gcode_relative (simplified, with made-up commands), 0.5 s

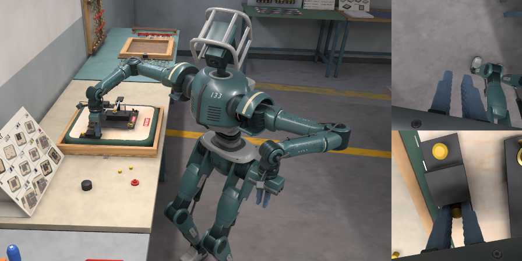R 378 -460 91, 1 1 -100, -71 -70 -1, 15. L 295 453 187, -1 -1 -100, 11 -99 1, 14. Base. Camera 1181 964 1030, -63 -60 -50, -71 71 4

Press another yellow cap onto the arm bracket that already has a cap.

T1 G91 G1 X0.1 Y-0.1 Z-5.7 A0.0 B0.0 C0.0 S0.0
